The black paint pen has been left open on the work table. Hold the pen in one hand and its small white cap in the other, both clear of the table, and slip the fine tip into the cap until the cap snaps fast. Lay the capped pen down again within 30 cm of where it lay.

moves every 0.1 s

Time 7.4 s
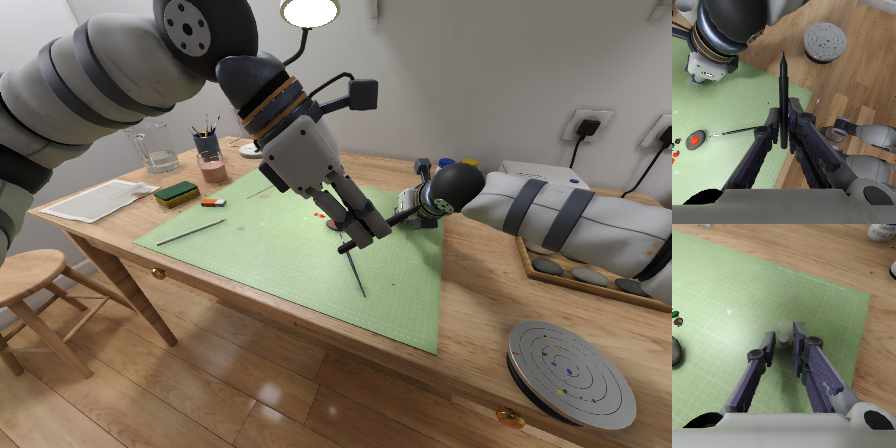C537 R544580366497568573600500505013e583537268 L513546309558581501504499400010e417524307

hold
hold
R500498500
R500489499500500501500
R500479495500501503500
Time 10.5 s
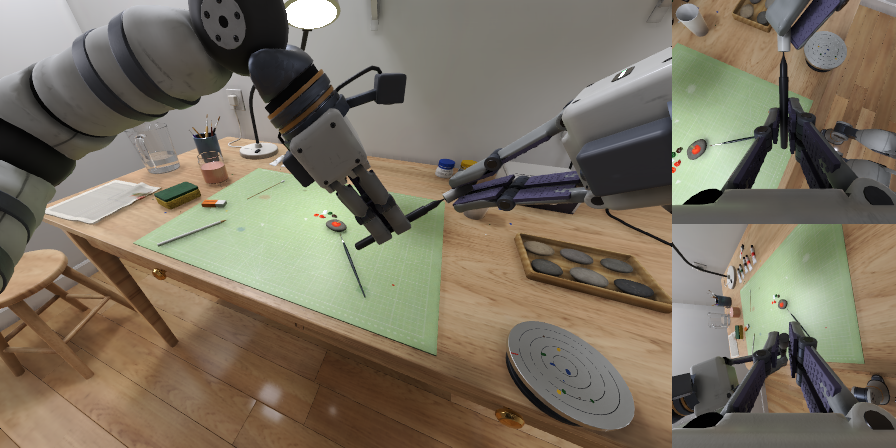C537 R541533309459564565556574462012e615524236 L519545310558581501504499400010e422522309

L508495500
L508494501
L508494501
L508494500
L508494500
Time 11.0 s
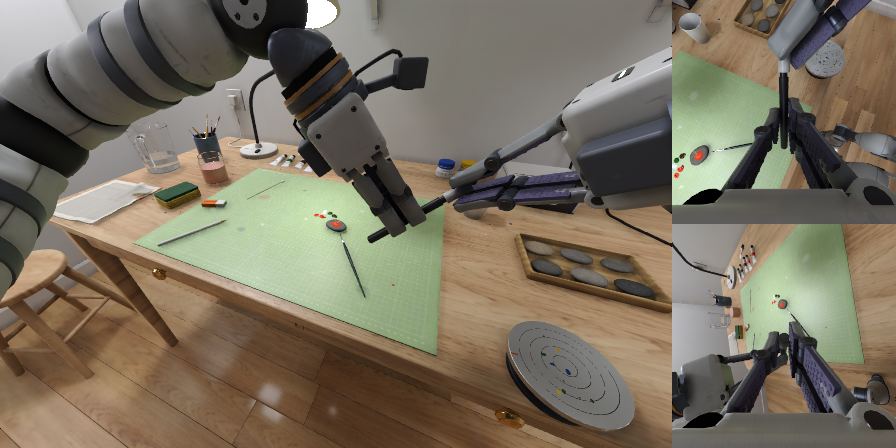C537 R541533309459564565556574462012e615524236 L523542310558581501504499400010e426520310

L508494500
L508494501
L510493500
L511492500
R494503499499498501500 L512491500501500497500
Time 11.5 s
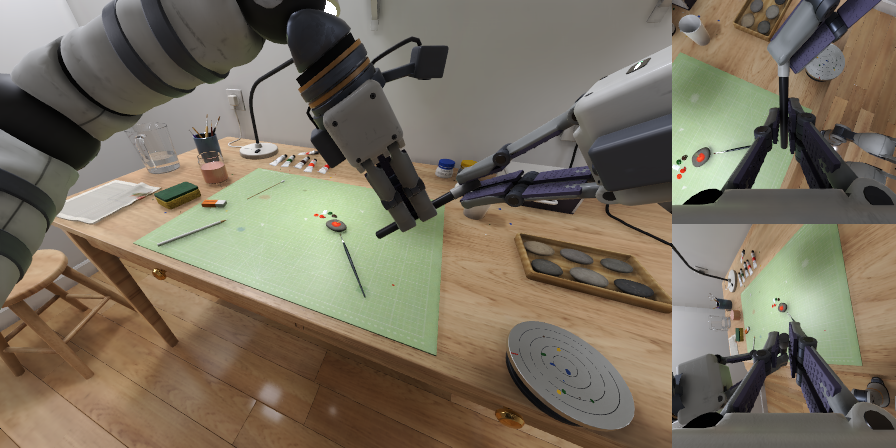C537 R543531309461564566556574462012e615523235 L526540311556583501504498400010e430518311

R493505499 L513490500
L514489501
L515488501
L515488500
hold
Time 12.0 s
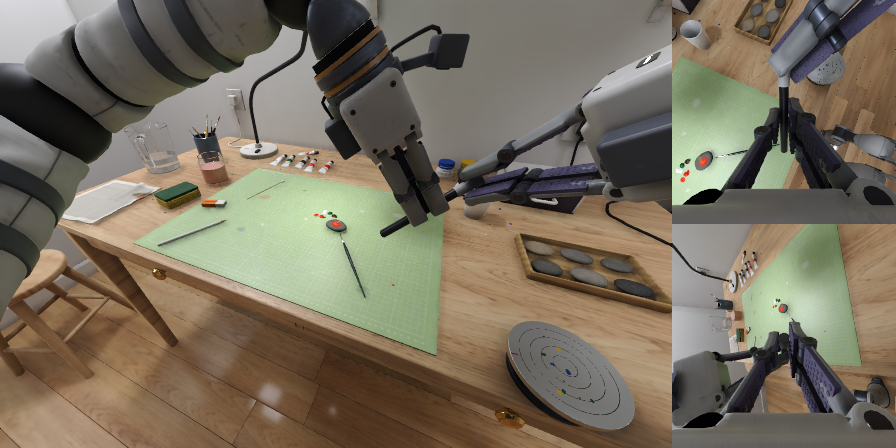C537 R544531309461563566555574462012e615523234 L529539311555583501504499400010e434516311

hold
hold
L503495500
L498499500
L493502500
L492503500
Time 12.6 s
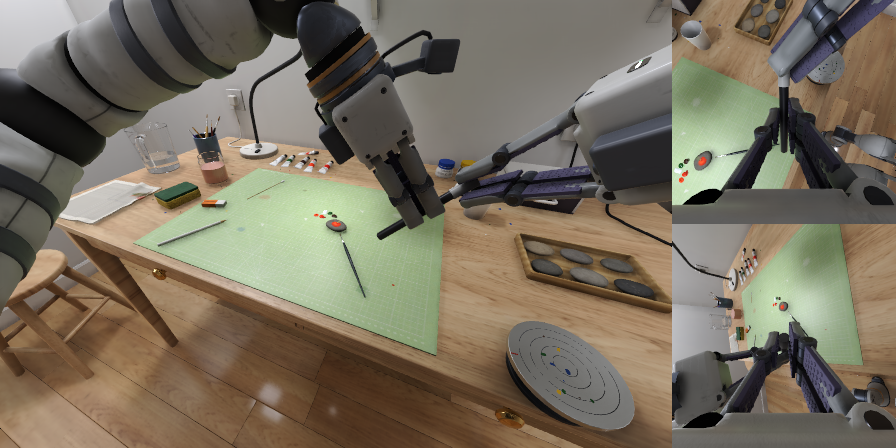C537 R542532309459564566556574463012e615523235 L527540311557582501504499400009e432517311

L493503500
R499503500 L495502500
hold
hold
hold
R502500500499501500532
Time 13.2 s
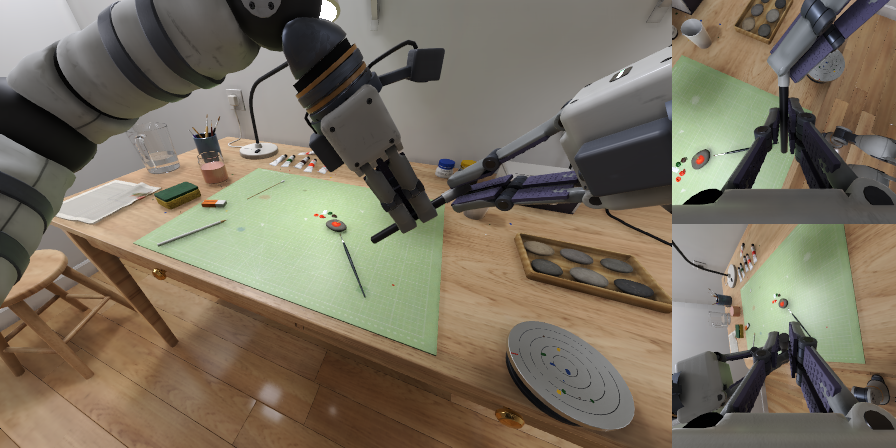C537 R541533309458564565556574462012e614524236 L526541310558581502504499400009e429518310

hold
R502500500500500500500
hold
hold
hold
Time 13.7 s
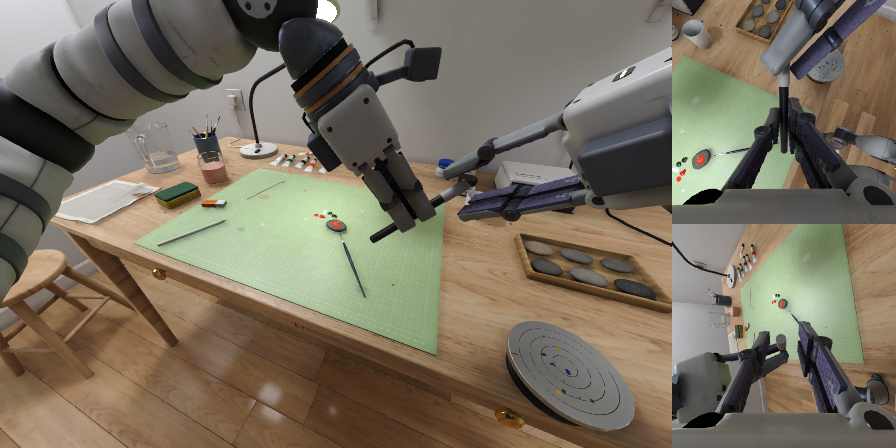C537 R541533309458564564556574462045e615524236 L525541311559581502504499400009e429519310

L499500500
hold
R504496496
R510488487499500499500
R521482481495500497500 L502506505501501503500
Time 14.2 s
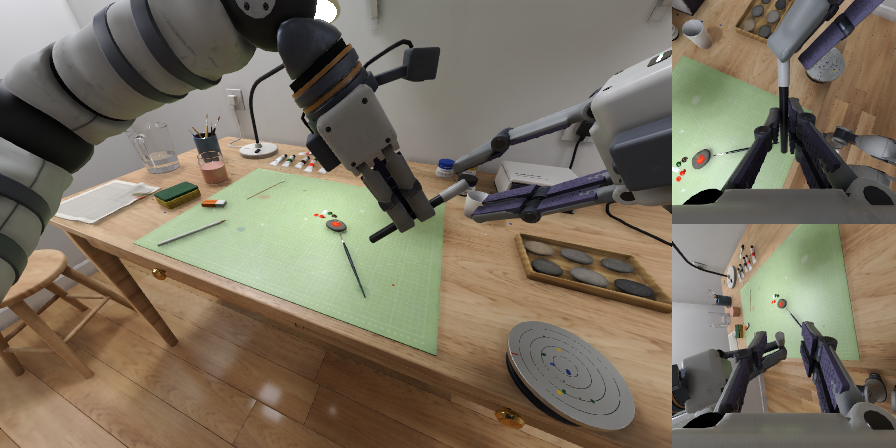C537 R544530306459565564556573462044e615523234 L525541311559581502504499400009e428519310

R530483481490500494500 L504516515503504508500
R536486483487500492500 L507526526505507512500
R538489485486500491500 L510532532506509514500
R537490485485500490500 L510535534507510516500e537507508
R534491487486500491500 L510536535508510517500
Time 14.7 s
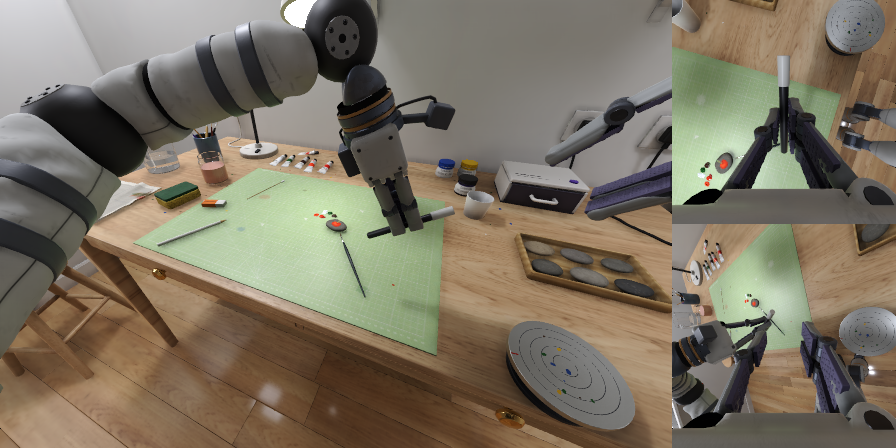C537 R561523298469582548565555448044e615516229 L529554324539592502489506401009e440520313

R524494490489500493500 L510537535509510517500
R512496495 L510536535509511516500
L510535535508511516500
L510535536508510516500
L509534533508509515500
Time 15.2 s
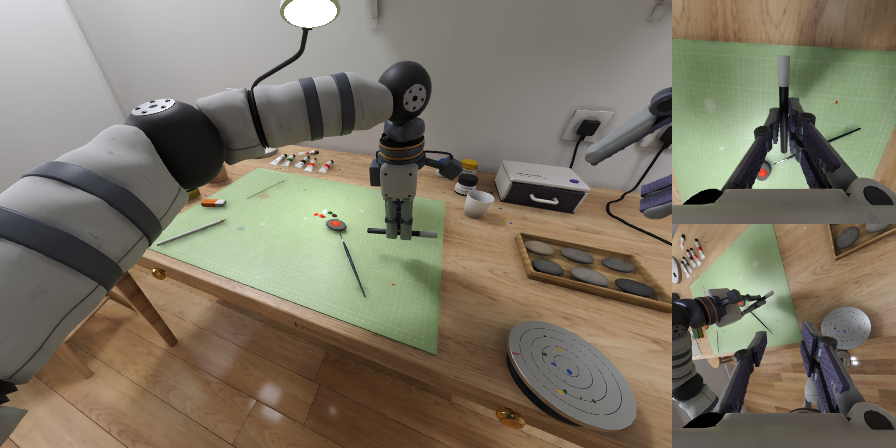C537 R566521296473587542567548444044e614513230 L534572342513599508469512406009e461523314

L508532526507507511500
L505527517505504507500
R500500500 L503520509503502503500
L501513504
L500506501
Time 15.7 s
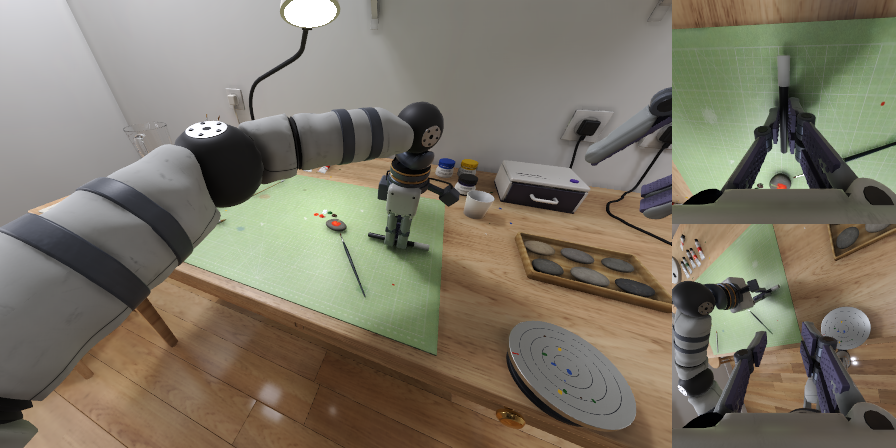C537 R566521296473587542567548444044e614513230 L536583348505599513462514408009e472528312

hold
hold
hold
L500500500500500500517
hold
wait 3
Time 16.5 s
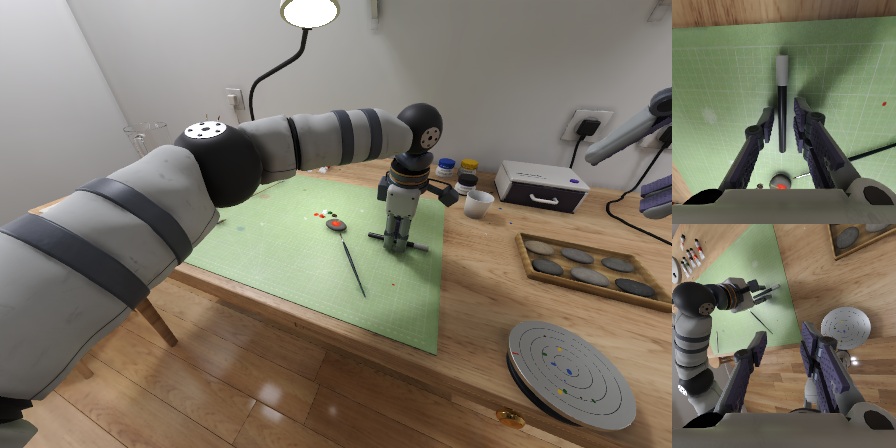C537 R566522296473587542567548444044e614513230 L536583348505599513462514408027e471528312

hold
L500494500
L500483500
L496470497502500498500
L488462493506500495500
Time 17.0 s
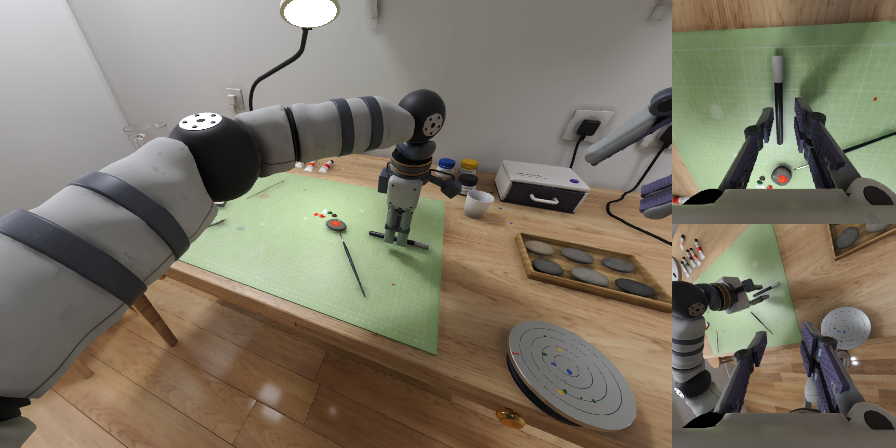C537 R566522296473587542567548444044e614513230 L535577347506599514462515409027e470525312

L478459489510500492500
L472458486512500490500
L472461485512500489500
L474465486511500490500
L480474490508500493500
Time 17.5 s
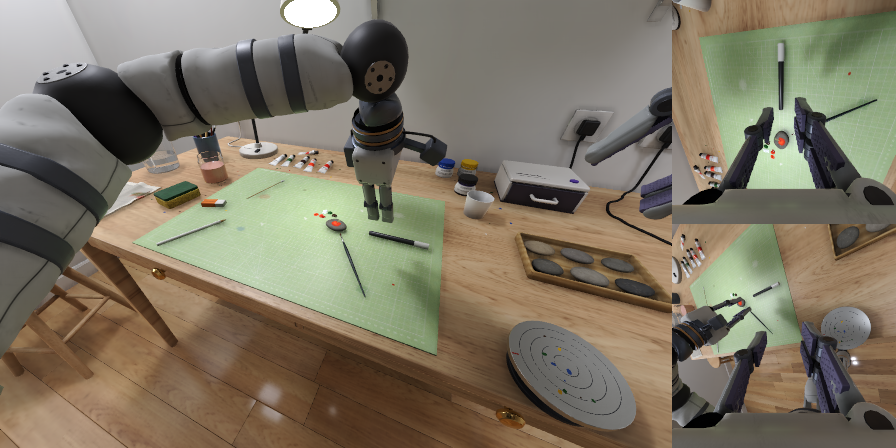C537 R566522296473587542567548444044e614513230 L523557341522592533467539414027e445515312

L490487495
hold
hold
L500500500
L500500500500500500500
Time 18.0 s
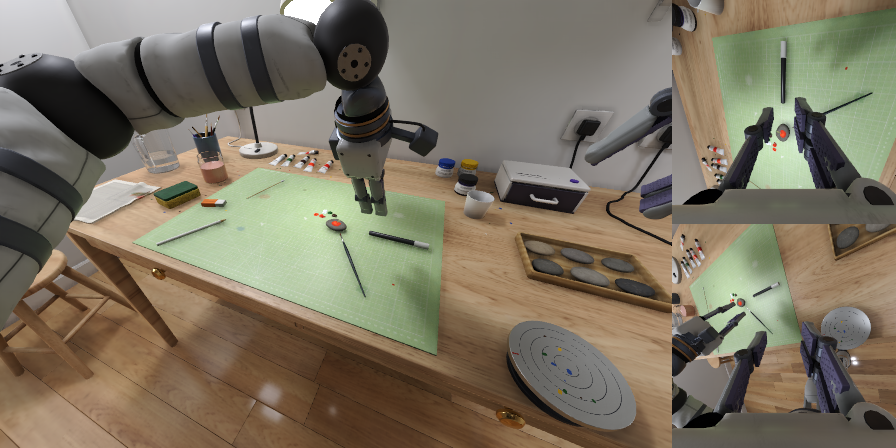C537 R566522296473587542567548444044e614513230 L521554340524590536468542415027e441514312

L500500500
hold
hold
hold
hold
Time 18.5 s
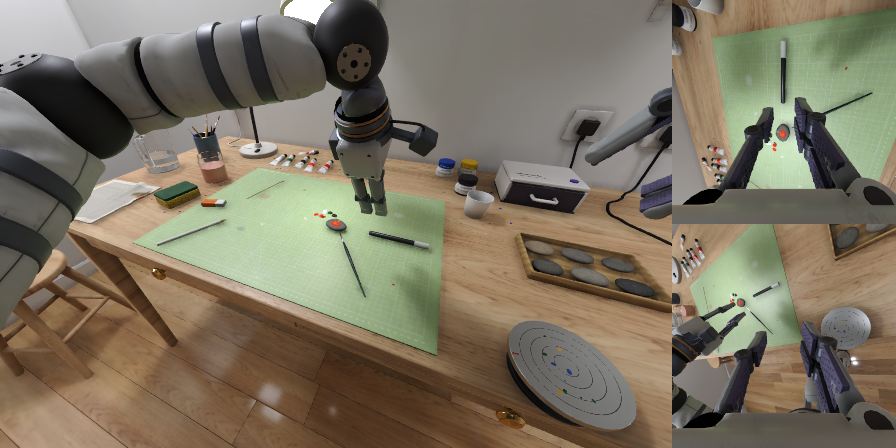C537 R566521296473587542567548444044e614513230 L521554340525590536468543415027e441514312

hold
hold
hold
hold
hold
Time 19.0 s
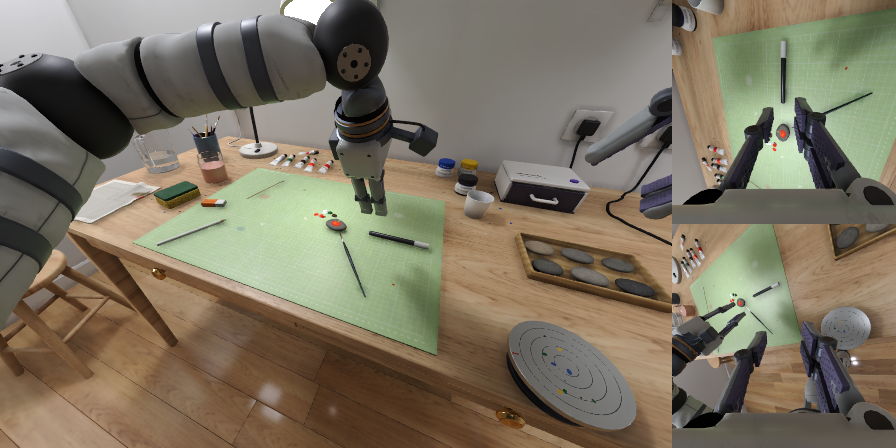C537 R566521296473587542567548444044e614513230 L521554340525590536468543415027e441514312

done
